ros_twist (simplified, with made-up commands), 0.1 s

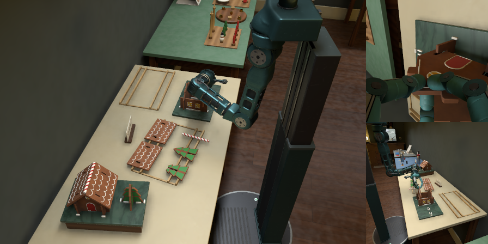R 257 -360 175, -9 -69 -71, 62 52 -58, 7, tips 0 -11 149, 8 5 149, -12 7 151. Base. Camera 374 1147 1284, 0 -74 -68, -100 0 0

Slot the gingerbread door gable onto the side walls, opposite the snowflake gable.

twist: {linear: {x: 0.000, y: 0.000, z: -0.007}, angular: {x: -0.03, y: -0.03, z: 0.00}}
gripper: {position: 0.001}
thumb: {thumb_x: 0.000, thumb_y: 0.000, thumb_z: 0.000}
index: {index_x: 0.000, index_y: 0.000, index_z: 0.000}
middle: {middle_x: 0.000, middle_y: 0.000, middle_z: 0.000}
cmd_vel: {linear: {x: 0.000, y: 0.000}, angular: {z: 0.00}}
